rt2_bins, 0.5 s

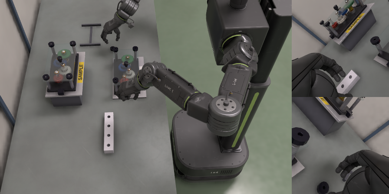R 556 -181 66, 0 0 -100, 99 16 0, 37, tips 12 15 104, 20 64 106, 5 64 105, -8 35 55, -18 33 50. L 479 236 153, 0 0 -100, -98 18 0, 32, tips 13 -17 105, 20 -61 105, 5 -61 105, -9 -34 55, -18 -33 50. Base. Camera 457 999 1173, -3 -60 -80, -100 5 0

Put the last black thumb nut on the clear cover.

0 128 129 123 128 128 128 139 128 128 128 128 128 128 128 128 128 128 127 128 128 128 128 128 128 128 128 128 128 154 128 128 128 128 128 128 128 128 128 128 128 128 128 128 128 128 128 128
